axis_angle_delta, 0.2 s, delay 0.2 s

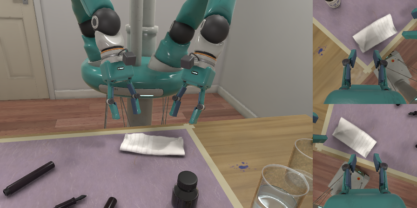R 566 44 74, 38 28 -88, 60 -80 0, 48. L 562 195 74, 39 -26 -88, -55 -84 0, 47. Camera 1086 136 364, -89 -3 -45, -6 100 6

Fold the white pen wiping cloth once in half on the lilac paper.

right position: -2.2 -1.7 3.4; gripper: 6.0
left position: -2.3 1.5 3.4; gripper: 6.0
